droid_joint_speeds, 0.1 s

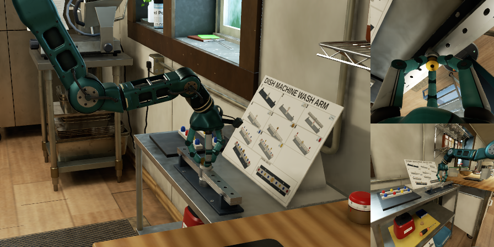R joints 13 18 82 12 -61 161, 544 -90 86, 0 0 -100, -100 -6 0, 27, tips 0 -21 153, 19 11 152, -19 11 152. Torso joints 836. Base. Camera -250 -1240 621, 51 81 -29, 85 -53 1

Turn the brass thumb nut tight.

[0.28, 0.32, -0.48, 1.23, -0.86, -2.23, 0.76, 0.000, 0.000, 0.000, 0.000, 0.000, 0.000, 0.000, 0.000, 0.000, 0.000, 0.000, 0.000, 0.00]
